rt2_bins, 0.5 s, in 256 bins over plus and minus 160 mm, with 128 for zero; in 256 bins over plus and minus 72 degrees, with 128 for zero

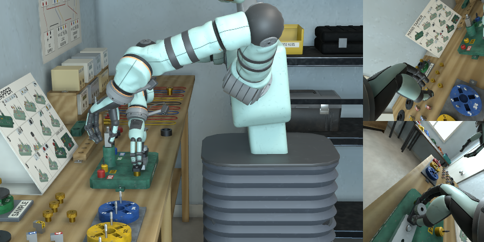R 359 151 65, 0 0 -100, 9 100 0, 38, tips 13 14 104, 20 64 105, 6 64 105. L 397 452 217, 0 0 -100, -94 34 0, 19, tips 13 -23 105, 20 -55 105, 5 -55 105. Base. Camera 133 1800 617, 6 -96 -26, -100 -6 -1

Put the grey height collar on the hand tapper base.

0 128 128 128 128 128 128 188 128 128 127 128 123 128 128 123 128 128 128 128 128 128 128 194 128 128 128 128 128 128 128 128 128 128 128 128
